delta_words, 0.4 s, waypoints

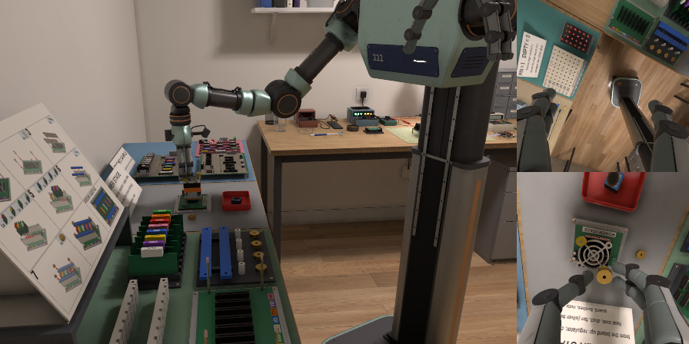R -222 415 1186, 0 100 0, 33 0 -95, 26, tips 0 -22 145, 12 21 147, -12 21 147. L 271 31 625, 0 100 0, -48 0 88, 126, tips 0 75 145, 12 -74 147, -12 -74 147. Base. Camera 526, 0 33 94, 100 0 0

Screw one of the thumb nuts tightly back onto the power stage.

R left 1 near 1 ccw 53 open 1t500500500i500500500m500501500 L right 0 B500500500
